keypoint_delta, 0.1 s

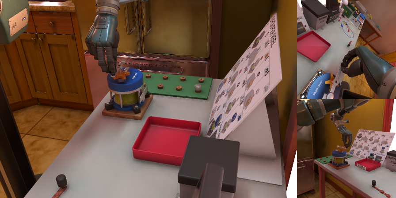R -126 361 777, 0 100 0, -23 0 -97, 15, tips 15 30 124, 24 60 126, 6 59 125, -10 43 56, -22 42 51. Base. Camera 554, -3 52 85, 100 6 0

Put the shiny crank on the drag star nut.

R500502500496499487503499515t501513497i499493498m500495498r500500500l501499500 B500500500
